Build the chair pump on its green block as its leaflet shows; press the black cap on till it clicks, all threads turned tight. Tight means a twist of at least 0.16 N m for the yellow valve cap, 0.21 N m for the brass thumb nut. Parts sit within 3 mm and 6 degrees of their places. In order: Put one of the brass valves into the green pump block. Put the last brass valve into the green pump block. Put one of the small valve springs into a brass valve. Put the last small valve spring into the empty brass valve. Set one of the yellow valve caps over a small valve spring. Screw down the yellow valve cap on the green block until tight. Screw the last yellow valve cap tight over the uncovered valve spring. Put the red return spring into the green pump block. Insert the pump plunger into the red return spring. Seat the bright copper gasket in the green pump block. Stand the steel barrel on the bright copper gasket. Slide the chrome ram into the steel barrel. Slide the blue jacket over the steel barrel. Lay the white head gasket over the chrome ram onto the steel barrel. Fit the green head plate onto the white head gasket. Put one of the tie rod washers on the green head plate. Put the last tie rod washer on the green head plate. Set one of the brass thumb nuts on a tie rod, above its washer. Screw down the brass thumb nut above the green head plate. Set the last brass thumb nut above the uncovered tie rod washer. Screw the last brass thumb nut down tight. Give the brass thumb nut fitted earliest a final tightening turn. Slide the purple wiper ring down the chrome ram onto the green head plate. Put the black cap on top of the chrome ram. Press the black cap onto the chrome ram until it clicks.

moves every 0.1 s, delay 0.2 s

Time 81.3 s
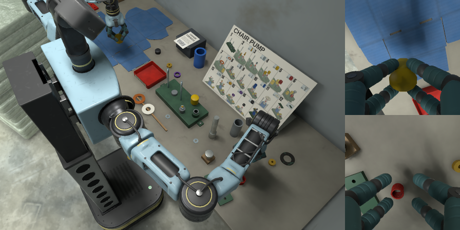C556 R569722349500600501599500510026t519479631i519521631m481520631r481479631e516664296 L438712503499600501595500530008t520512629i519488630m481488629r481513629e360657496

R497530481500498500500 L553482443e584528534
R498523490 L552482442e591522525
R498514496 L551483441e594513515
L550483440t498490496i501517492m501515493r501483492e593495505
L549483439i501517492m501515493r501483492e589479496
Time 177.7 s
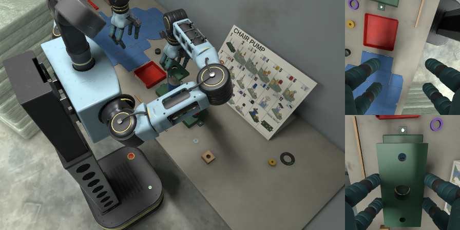C556 R503697440500600500579500562050t519467631i519533631m481533631r481467631e530641368 L455678460500600500438500422055t519536631i519464631m481464631r481536631e402645511

R500511499
R500513499
R500512499
R500510498
R500507498
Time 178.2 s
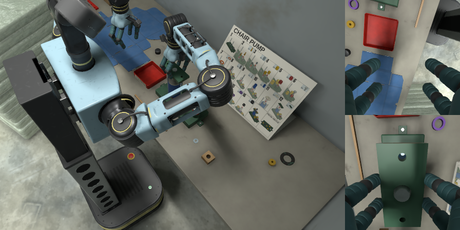C556 R504702440500600500579500562050t519467631i519533631m481533631r481467631e531643369 L455678460500600500438500422055t519536631i519464631m481464631r481536631e402645511

R499505498
R499504499
R499504499e500500500
R500508499e500501501
R500513498e501504500
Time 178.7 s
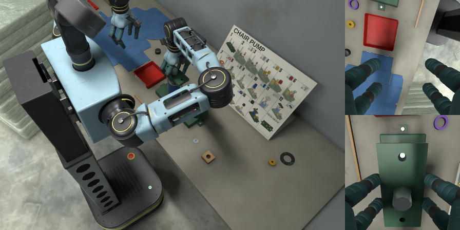C556 R504705440500600500579500562050t519467631i519533631m481533631r481467631e532645369 L455678460500600500438500422055t519536631i519464631m481464631r481536631e402645511

R500517498e501507502
R499517498e501507502
R499511499
hold
hold
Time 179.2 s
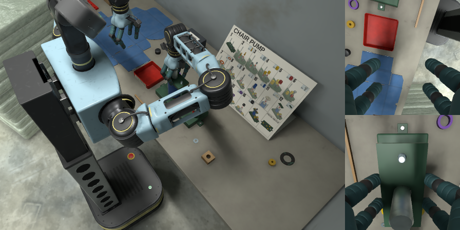C556 R504712440500600500579501562050t519467631i519533631m481533631r481467631e532647369 L455678460500600500438500422055t519536631i519464631m481464631r481536631e402645511

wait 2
Lt499504501i500495501m500496501r500504501
Lt499514502i500485502m500486502r500514502
Lt500521502i500476501m500476501r500524501
Lt500525499i500474499m500474499r500526499
Lt500518498
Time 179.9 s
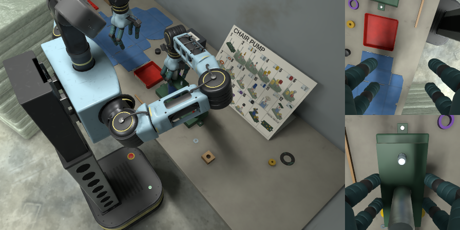C556 R504713440500600500579500562050t519467631i519533631m481533631r481467631e532647370 L455678460500600500438500422071t518544632i519457633m481457632r481543632e402645511

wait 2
Lt500501500r500502500
R499500498t500512498i500482496m500482496r500518497
Rt500504499i500494499m500494499r500506499
Rt500499500i500501500m500501500r500499500
Rt500497500i500503500m500503500r500497500
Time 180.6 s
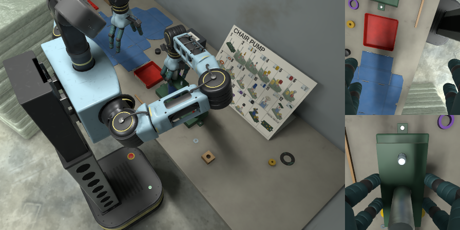C556 R504713440500600500579500562050t519467631i519533631m481533631r481466631e532647370 L455678460500600500438500422112t518566631i519435631m481435631r481566631e402645511

Rt500495500i500505500m500505500r500495500
Rt500494500i500505500m500505500r500494500
Rt500496500r500496500
Ri500502500m500502500r500498500
hold
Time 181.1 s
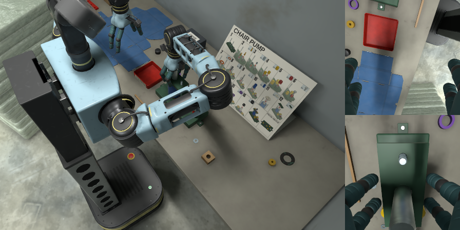C556 R504713440500600500579500562063t519460631i519540631m481539631r481460631e532647370 L455678460500600500438500422112t518566631i519435631m481435631r481566631e402645511

R500499499
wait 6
R499498499
R499490499
R500479499 L500500498t500494500i500506500m500506500r500494500
R500465499 L502502495500499501500t500488500i500512500m500512500r500488500
R501457498 L505504491501497501500t500488500m500512500
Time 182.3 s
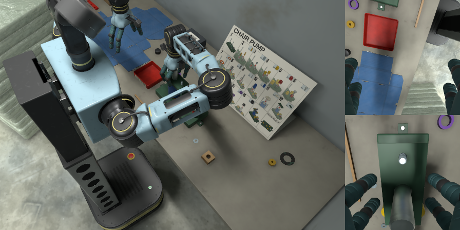C556 R503710440500600500579500562063t519460631i519540631m481540631r481460631e532646369 L455678460500600500438500422112t518565631i519435631m481435631r481565631e402645511

R502458496 L510509485501495501500t500489500i500511500m500511500r500489500
R508465492 L514513479501492501500t500489500i500511500m500511500r500489500
R522476482 L519518473502489502500t500488496i500511498m500511497r500489499
R536485471e509497464 L522522468502486503500t500489490i500511493m500511492r500489494e546489490
R550493460e511502452 L525525464502483504500t500484484i500512487m500513486r500489488e551488486
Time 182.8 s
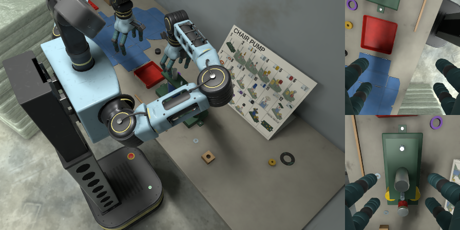C556 R506695438500600500579500562063t519460631i519540631m481540631r481460631e531641366 L459682455498600501444500417077t518546631i519453631m481453631r481548631e412643510

R557497454e510505447 L526527462502481504500t500486484i500516482m500516483r500484482
R558498453 L526527462502480504500t500488488i500513485m500513486r500486485
R556498455500500499500 L526527462502479504500t500492492i500510489m500510490r500489488
R550499460 L525528463501478504500t500498497i500507493m500507493r500492492
R542500466 L525528463501478504500t500498498i500502497m500502497r500498497
